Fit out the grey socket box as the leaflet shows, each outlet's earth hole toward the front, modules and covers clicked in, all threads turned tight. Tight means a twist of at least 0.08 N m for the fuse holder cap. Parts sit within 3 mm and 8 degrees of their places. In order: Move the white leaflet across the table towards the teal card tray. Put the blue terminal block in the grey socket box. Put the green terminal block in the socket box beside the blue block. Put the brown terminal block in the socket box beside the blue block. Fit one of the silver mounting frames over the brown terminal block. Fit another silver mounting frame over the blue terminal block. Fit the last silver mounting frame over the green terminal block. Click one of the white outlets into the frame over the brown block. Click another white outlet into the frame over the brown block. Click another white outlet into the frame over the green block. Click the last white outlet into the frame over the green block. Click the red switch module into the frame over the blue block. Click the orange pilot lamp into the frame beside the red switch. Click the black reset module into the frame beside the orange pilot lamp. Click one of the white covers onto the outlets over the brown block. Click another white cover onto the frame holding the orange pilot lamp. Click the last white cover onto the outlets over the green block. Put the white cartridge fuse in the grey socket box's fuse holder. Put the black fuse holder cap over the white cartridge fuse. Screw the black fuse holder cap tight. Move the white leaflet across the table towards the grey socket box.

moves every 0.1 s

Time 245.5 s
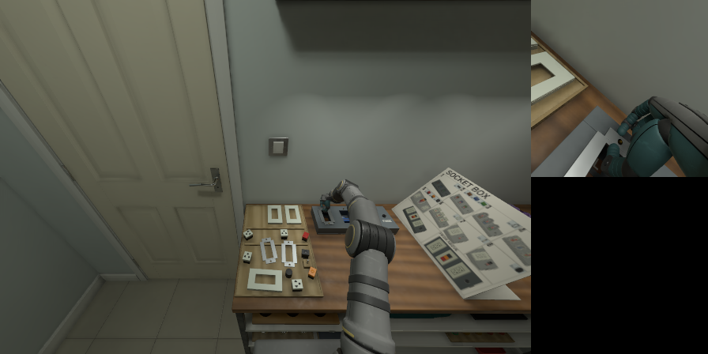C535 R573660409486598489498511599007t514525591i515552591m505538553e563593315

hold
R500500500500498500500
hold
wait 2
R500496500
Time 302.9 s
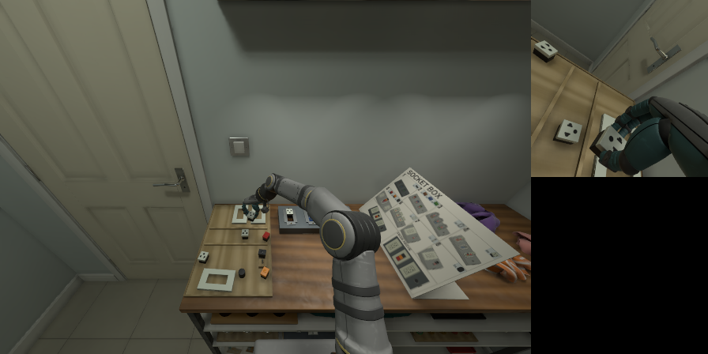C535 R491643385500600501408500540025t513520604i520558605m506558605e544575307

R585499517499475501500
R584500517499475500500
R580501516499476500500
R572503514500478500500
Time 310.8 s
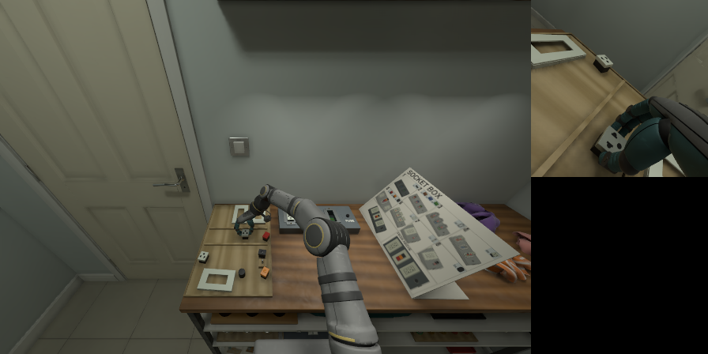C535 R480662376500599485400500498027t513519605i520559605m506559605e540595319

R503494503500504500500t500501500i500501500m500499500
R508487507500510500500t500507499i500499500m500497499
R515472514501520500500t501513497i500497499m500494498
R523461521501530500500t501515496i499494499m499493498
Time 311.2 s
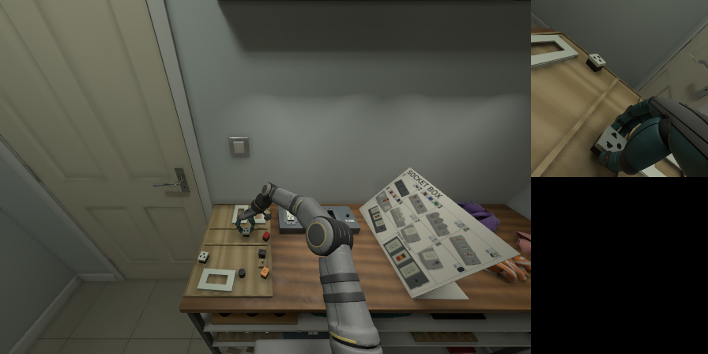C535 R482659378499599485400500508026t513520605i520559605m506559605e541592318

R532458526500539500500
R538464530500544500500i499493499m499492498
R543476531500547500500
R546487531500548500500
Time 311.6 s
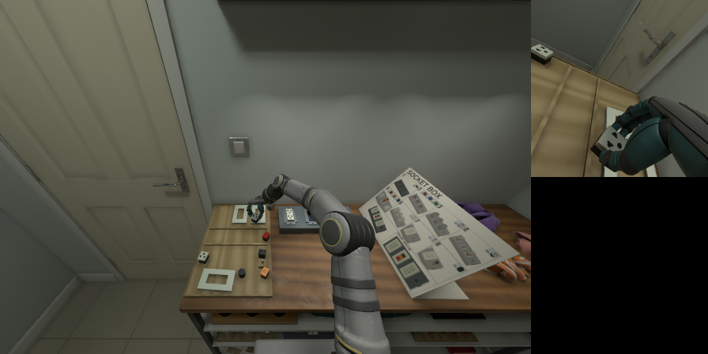C535 R491647387493599487412500548025t513521604i520559605m505558605e546580311

R550495530500548500500
R553498528500548500500
R555499526501548500500
R557499523501548500500
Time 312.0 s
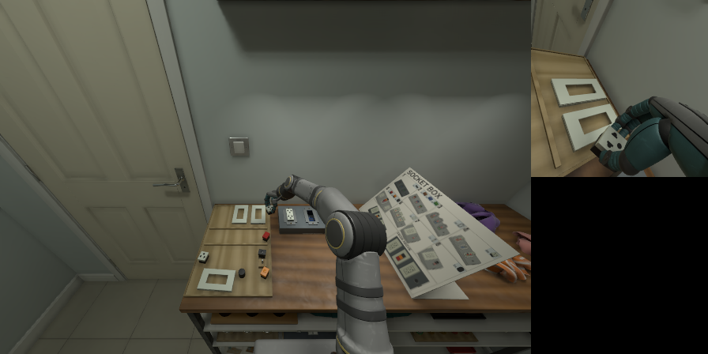C535 R510645398486599493458501591025t513520604i520559605m505558605e545574306

R559500520501548499500
R561500518500548499500
R561500514500548499500
R562499511500548499500
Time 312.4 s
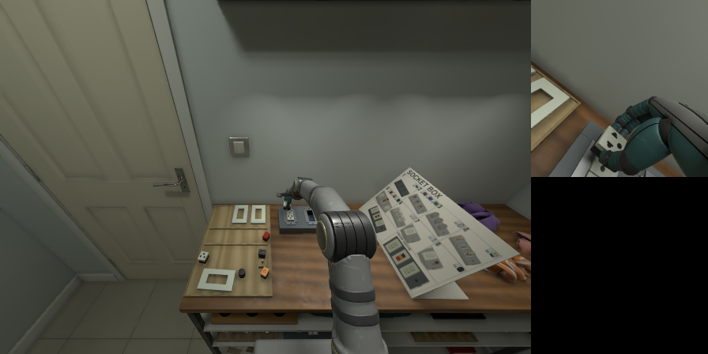C535 R530645405484599501513501599025t513520604i520559605m505558605e538572304

R562499507500548499500
R563499505500548499500
R562499501500548499500
R561500498500548498500t499513497
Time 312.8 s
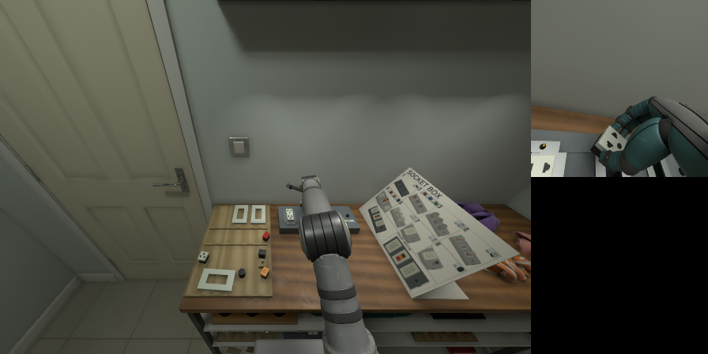C535 R552645407487599509564501577025t513520604i520559605m505558605e530576307

R558500494500548498500
R556500492500548498500
R551500490499545499500
R545502489499541499500
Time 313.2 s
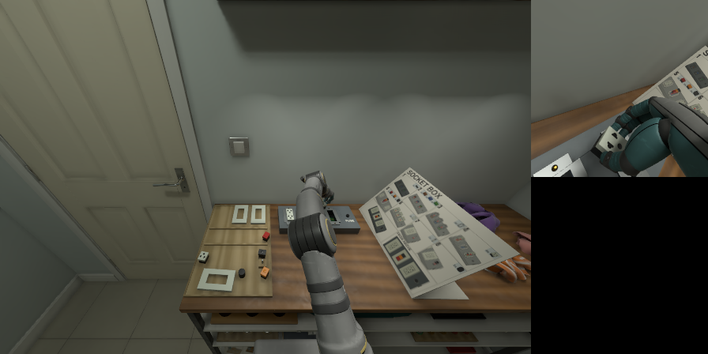C535 R571645405494599515595501532025t512520604i520558605m505558605e528585313

R533511490499532499500
R522518493499522499500
R511517496500512499500
hold
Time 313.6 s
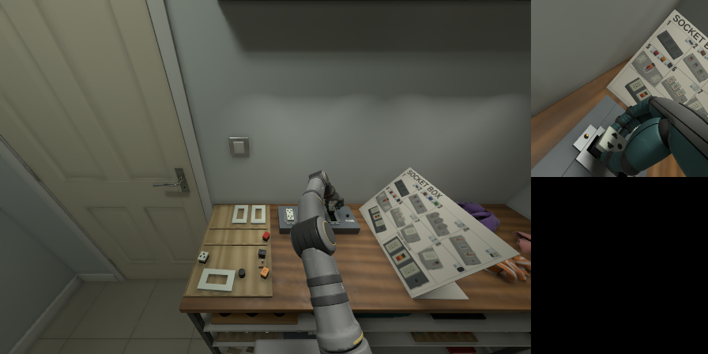C535 R580649402500599515600500501025t512520604i520558605m505558605e531593318

hold
hold
R500503501499499498500t502514497
R500506502499499497500
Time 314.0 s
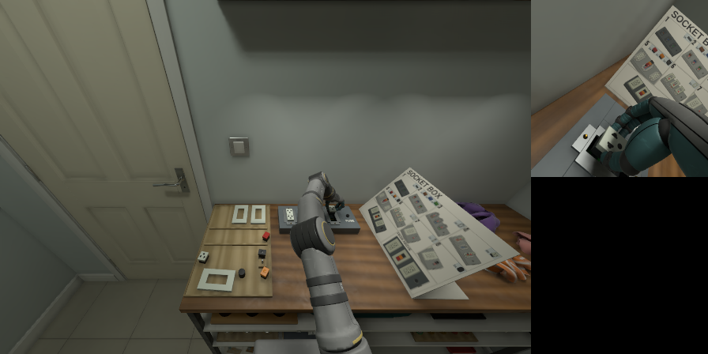C535 R581650402501599515600499500025t512520604i520558605m505558605e531594318

R500509502
R501510501
R501511500
R501511500
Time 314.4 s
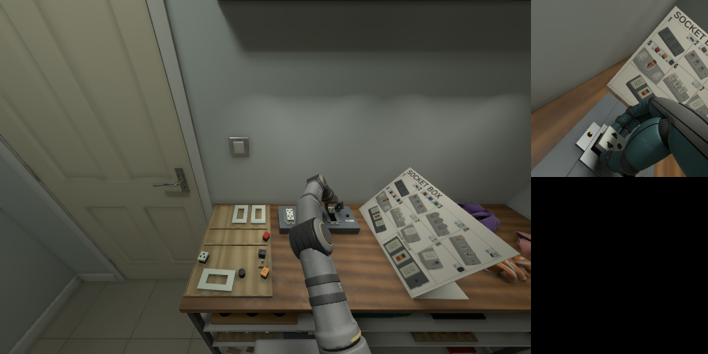C535 R581653402503599514600497501025t513520604i520558605m505558605e530596319

R500509500
R500505500
hold
R500502500
R500502500500500500500
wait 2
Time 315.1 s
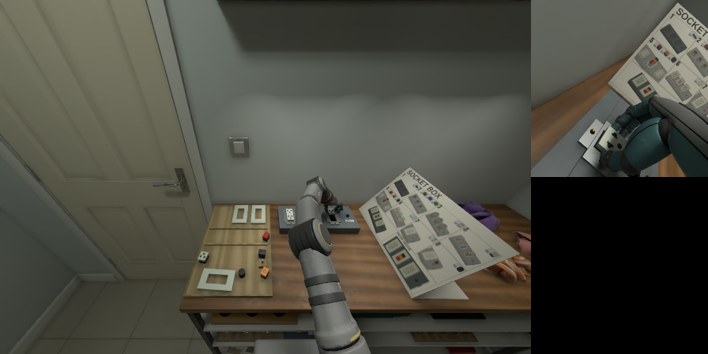C535 R581655403503599515600497500025t513520605i520558605m505558605e530597319

Rt500510498i500495499m500495498
R500501500t500503499i500498499m500498499
Rt500499500i500501500m500501500
R500499500t500498500i500501500m500501500
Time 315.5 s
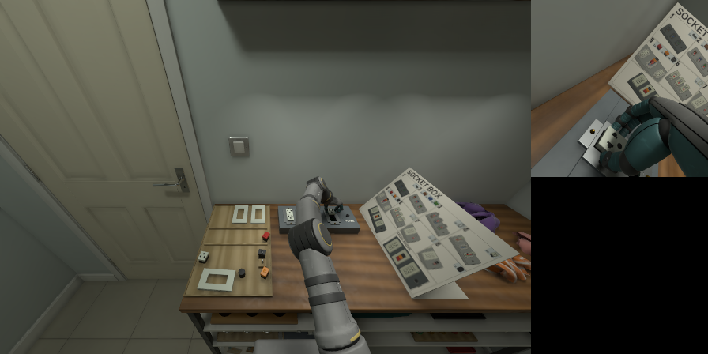C535 R581655402503599515600497500027t513519604i520560605m505559605e530597319

R500494500t500498500i500502500m500502500
R500489500t500497500i500502500m500502500
R497488500499500500500t500496500i500504500m500504500
R493492500498500501500i500503500m500503500
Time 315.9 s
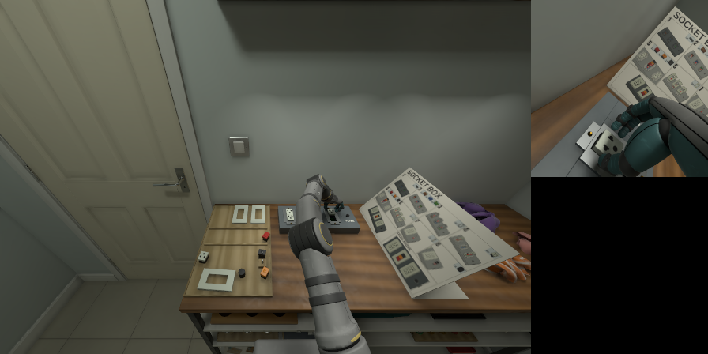C535 R580652402503599514600497500034t513516604i520563605m505562605e530596319

R487497500495500502500
R483500500493500503500
R486505500
R492509500497500502500
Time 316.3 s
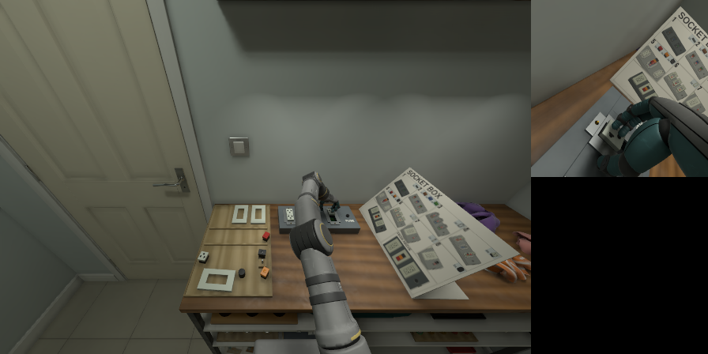C535 R575653402501600508600499500036t512515604i520564605m505564605e531598320

R498511500
R499512500
hold
hold
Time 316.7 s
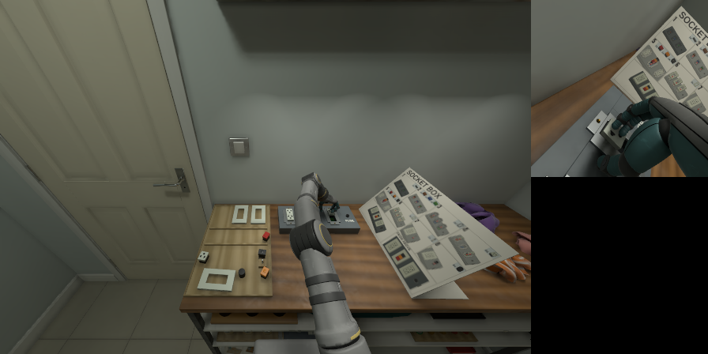C535 R575654403501600508600499501037t512515604i520564605m505564604e531599320

Rm500499502
Ri500499500
hold
R499509500i500500501m500500502
R499502500m500500503
R498493500
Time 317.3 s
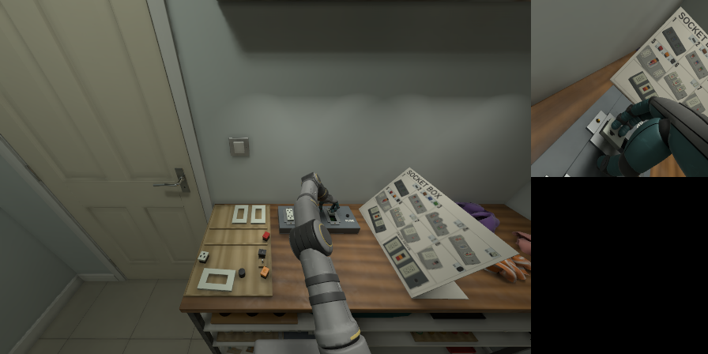C535 R575653402501600508600498501037t512514604i520564606m506564605e531598320

R493479498499496502500
R485467495500491501500i500500499
R470467488500480501500m500500499
R454477481500471500500e464450461
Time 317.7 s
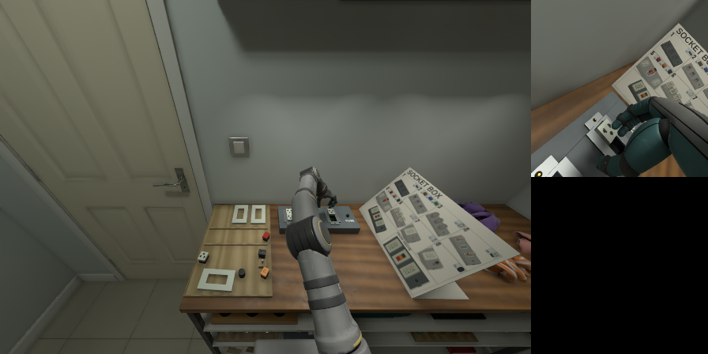C535 R571645401500600507599500510036t512514604i520564605m506564607e527591316

R439490475499461500500e463448450
R429496470498455500500m500500499
R425500468498452500500
R423501468498451499500
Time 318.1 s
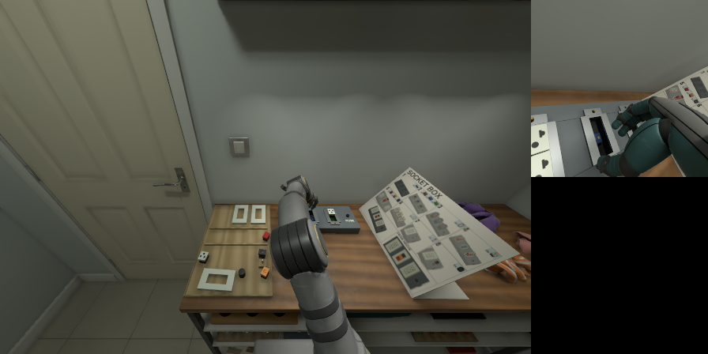C535 R548642392497600505583500556037t512514604i520564605m506564605e517573298

R423501468498451499500
R423500469499451499500
R423500469499451500500
R423500469499451500500
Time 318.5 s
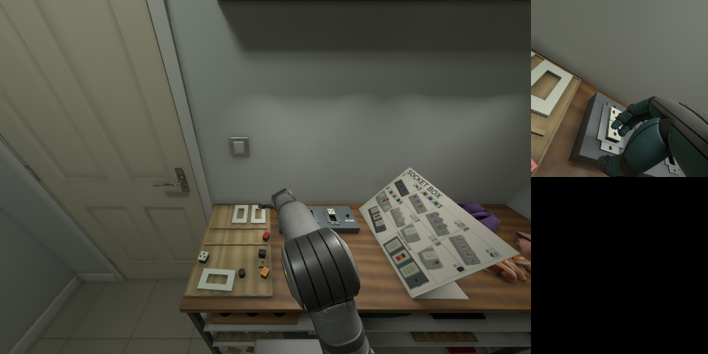C535 R518643380496600502532499595037t512514604i520564605m506564605e521563284

R423500469499451499500
R423499470499451499500
R423499470499451499500
R423499470500451500500
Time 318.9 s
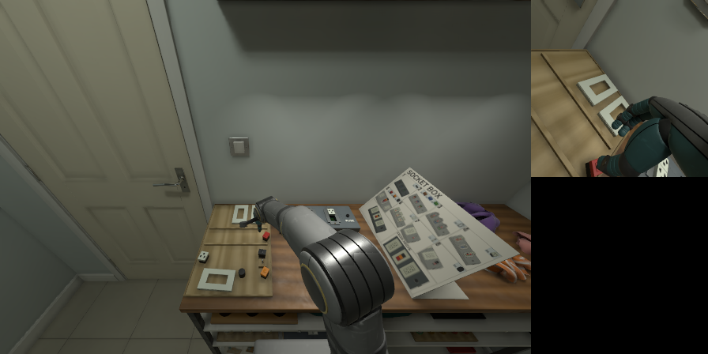C535 R495643370498600500482500598037t513514604i520564605m506564605e527559280

R423499470500451500500
R423500470500451500500
R423506470500451500500
R424514470499452500500
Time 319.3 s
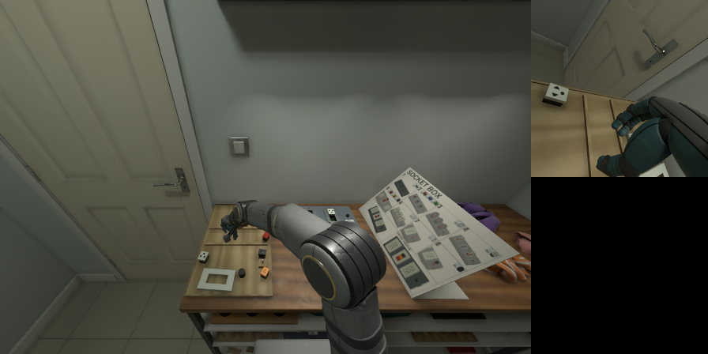C535 R466644359501600500426500567037t513514604i520564605m506564605e528561285

R427526472499454501500
R434535475499458501500
R449534481499467502500
R465527487500477502500
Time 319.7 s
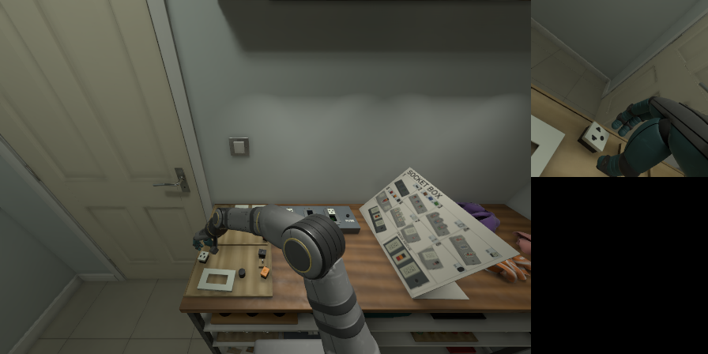C535 R445654350501600500404501526037t513514604i520564605m506564605e523570298

R482515493
hold
R499502500499499500500
hold
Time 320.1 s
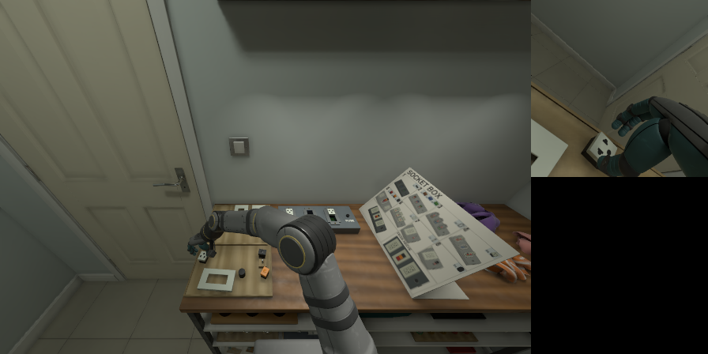C535 R441657349500600500402500520037t513514604i520564605m506564605e521574302

hold
hold
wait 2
R503504500
R504508500500501501500
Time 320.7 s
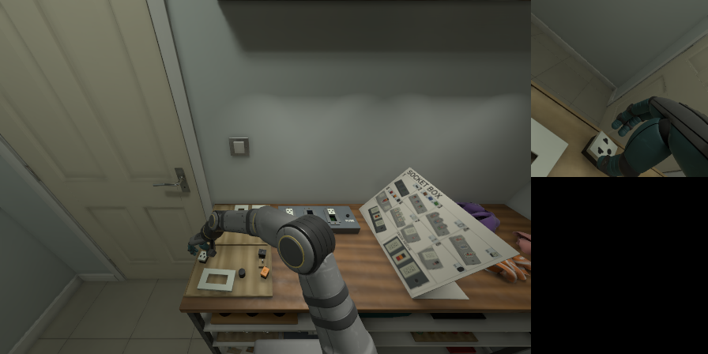C535 R441658349501600500402501520037t513514604i520564605m506564605e521575302

R504513500
R503513500
R502510500
hold
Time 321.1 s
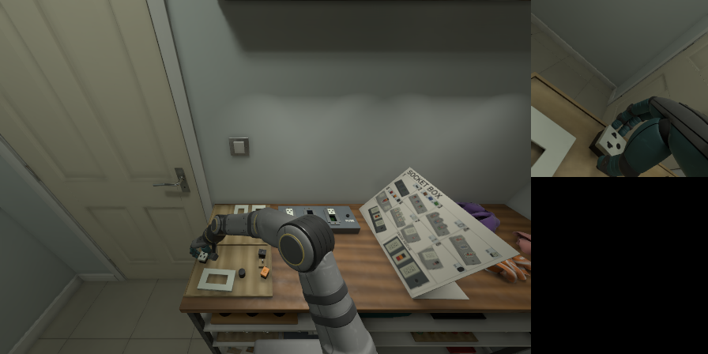C535 R442662349500600500402500520037t513514604i520564605m506564605e522576304

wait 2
Rt500503500i500498500m500497500
R500500500t500505500i500495500m500495500
Rt500505500
R501499500t500505500i500495500m500495500
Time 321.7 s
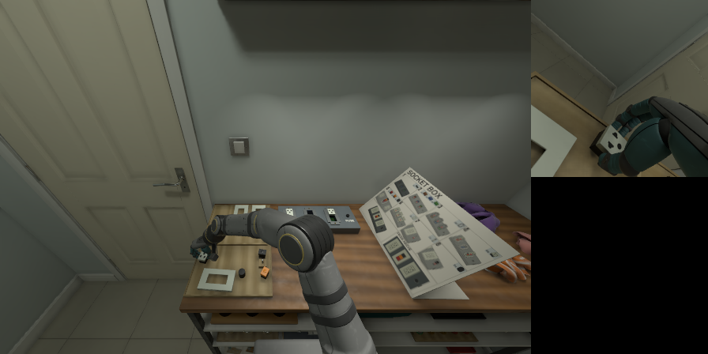C535 R442662349500600500402500520029t513518605i520560605m506560605e522576304

Rt500504500i500496500m500495500
Rt500501500i499500500m500499500
R501495500t501506499i499498500m500498499
R504488501500502500500t501512497i499496499m499496498
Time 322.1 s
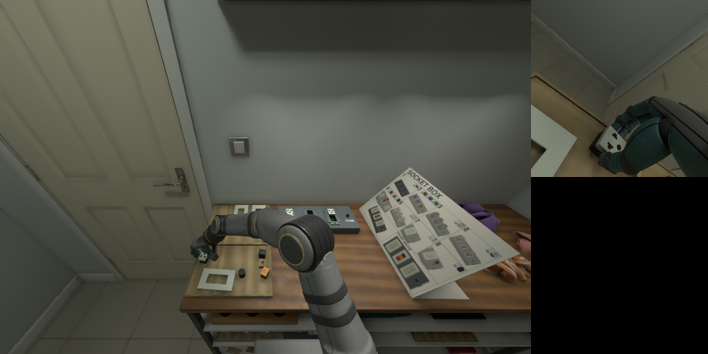C535 R442662349500600500402500520027t513519605i520559605m506559605e522576304

R513474504500507500500t501514496i500494498m499494497
R526462508500515500500
R544456514500526500500t501513497i499492498m500493498
R559457519500535500500
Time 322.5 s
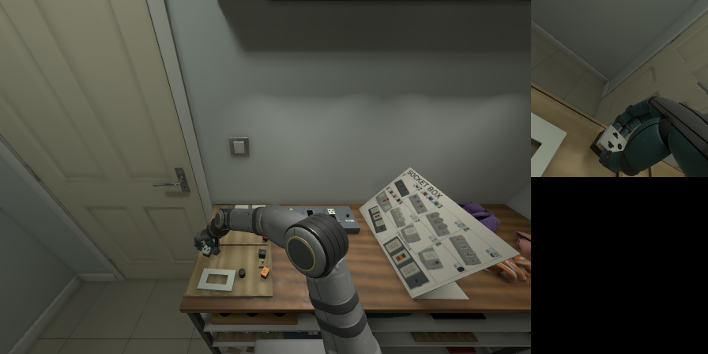C535 R449652351500600500406500534025t513520604i520558605m505558605e525569297

R571467523500542500500
R577478525500546500500
R580489525500548500500
R580495525500548500500
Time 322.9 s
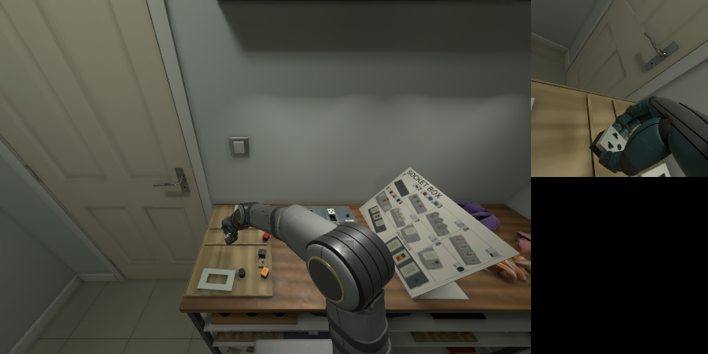C535 R473643359500600500435500576025t513520604i520558605m505558605e530559283

R580498526500548500500
R580500526500548499500
R580500526499548499500
R580500526500549499500t500514497i500494499
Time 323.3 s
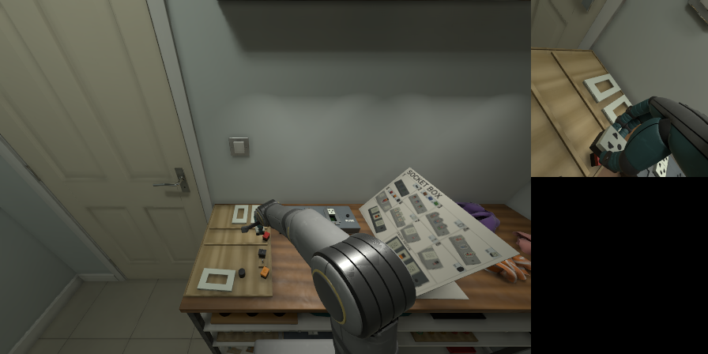C535 R496642366499600500478500598025t513520604i520558605m505558605e530558277

R580499527500549499500e483506508
R580500527501549498500
R580499527500548498500
R580499526500548498500
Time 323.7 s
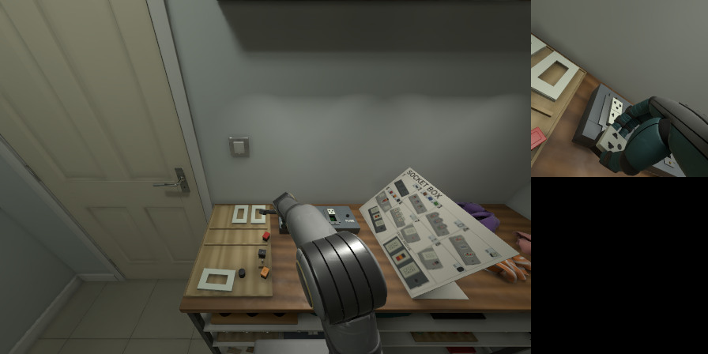C535 R526643376499600500541501591025t512520604i520558605m505558605e524560281

R581499526500548499500
R581500526501548499500
R580500526501548499500
R579500526500548499500
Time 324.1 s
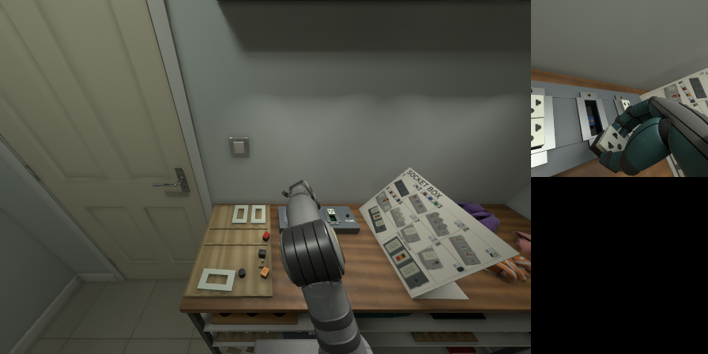C535 R550642383499600500579501561025t512520604i520558605m505558605e521569295

R575500524500545499500
R567503522500540499500
R551511516500530499500
R535519511500521500500
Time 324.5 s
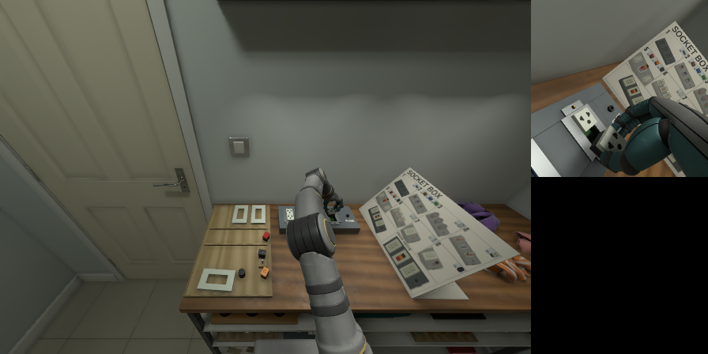C535 R576643392500600499600500510025t512520604i520558605m505558605e528584312

R519517505501511500500
hold
hold
hold
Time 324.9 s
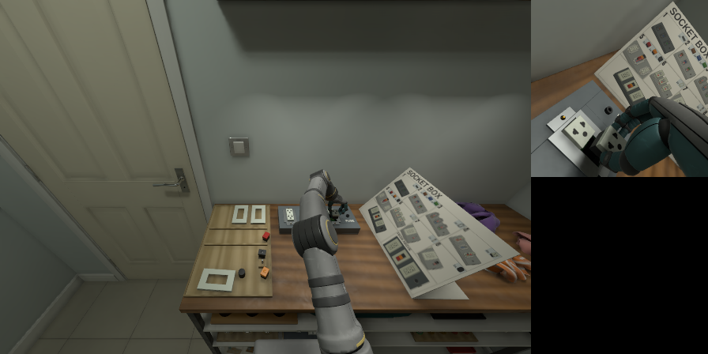C535 R581648393500600500600500500025t512520604i520558605m505558605e531590316

hold
R500505501500500499500
R500511501501501499500
R500515502
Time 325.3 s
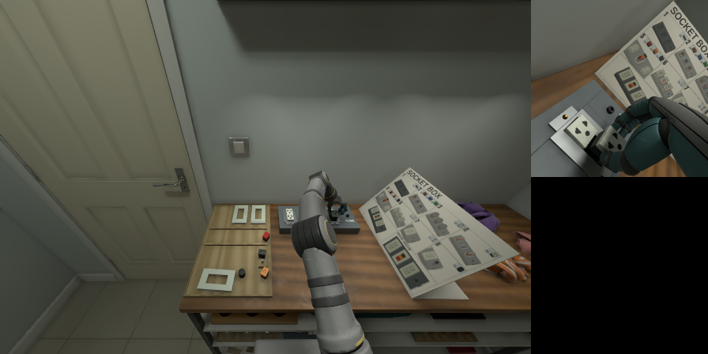C535 R581650393501600501600499500025t512520604i520558605m505558605e531591316

R501515501
R501514501
R501513500
R500511500
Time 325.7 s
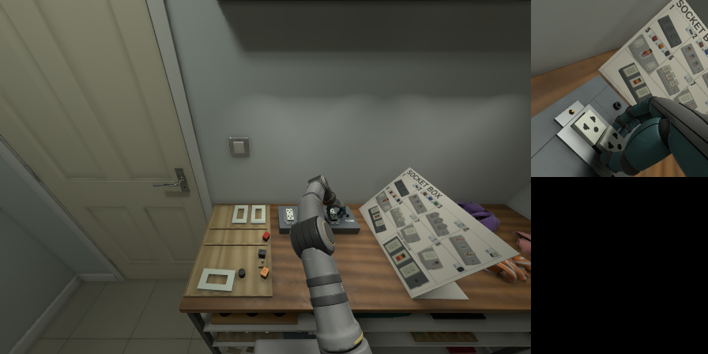C535 R581655394501600501600499499025t512520604i520558605m505558605e530593317

R500507500
R500504500
hold
Rt502514497
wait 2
R500501500t501507499i499496499m500496499
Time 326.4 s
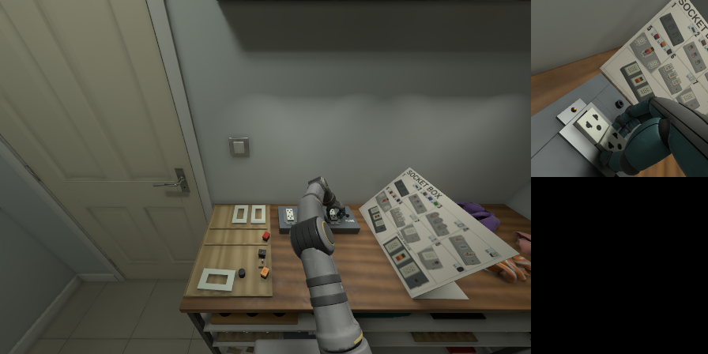C535 R581656394501600501600499499025t512520604i520558605m505558605e530593318

Rt499500500i500499500m500499500
R500500500t500499500i500501500m500501500
R500499500t500498500i500502500m500502500
R500494500t500498500i500502500m500502500
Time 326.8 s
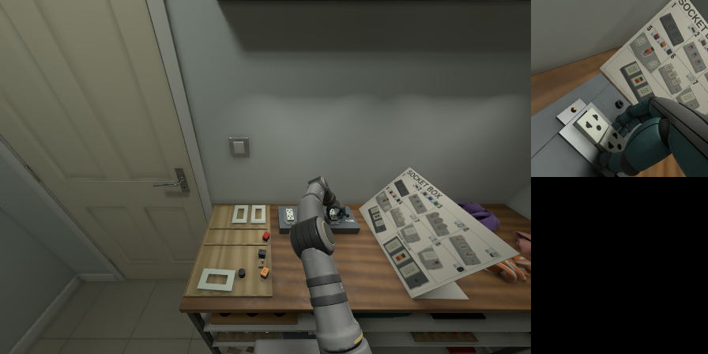C535 R581656394501600501600499499028t512519605i520560605m506560605e530593318

R500489500t500497500i500503500m500503500
R498488500t500496500i500503500m500503500
R494491500
R487496500499500500500t501498500
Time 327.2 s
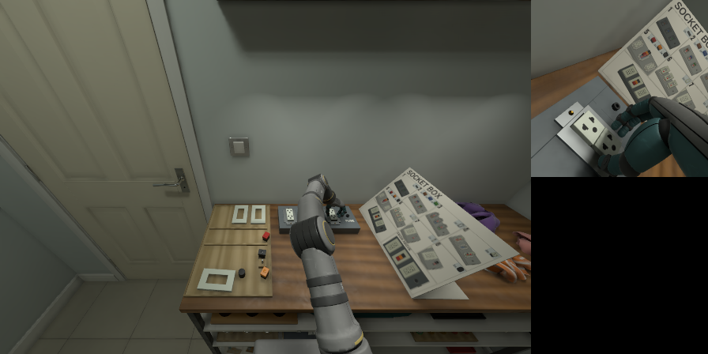C535 R581653394501600501600499499034t512516605i520563605m506563606e530592317

R482499500499500501500t501500500
R484504500
R491509500
R498511499
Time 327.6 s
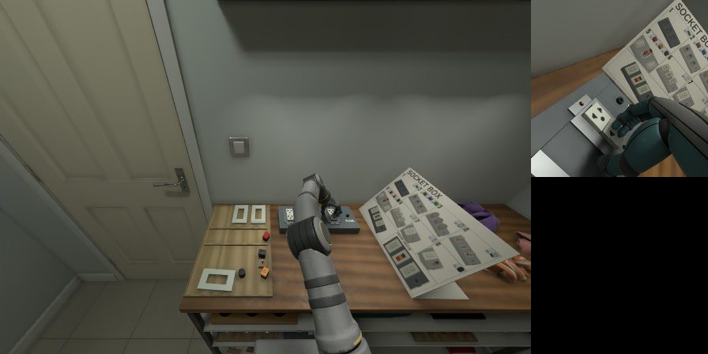C535 R575653394500600500600500499036t513515605i520563605m506564606e528592317

R500511499
R500511500
hold
R499510500
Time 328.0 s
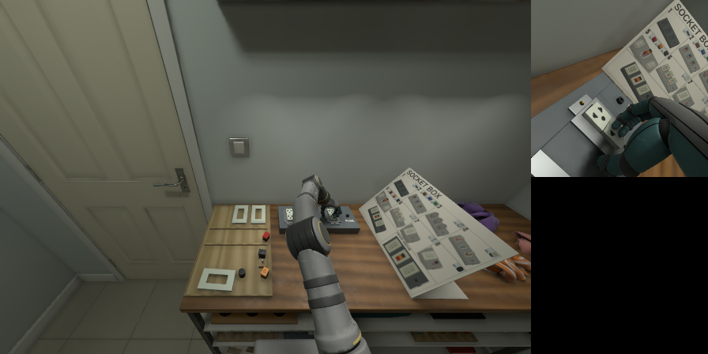C535 R575654394502600501600498499035t513515605i520563605m506563605e528592317

hold
Ri499501500
R499508500t500499500i499502501m499501501
R500502500
R499492499m500501502
R494478497499497502500m500501501
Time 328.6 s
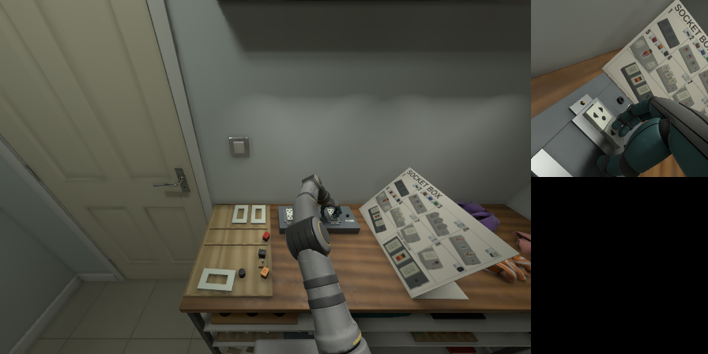C535 R575653394501600500600499500037t512514605i520565606m505565606e528592317

R485465495499493501500
R467467490500486501500i501499499m500500499
R450478486500479500500m500499499
R434491481500472500500
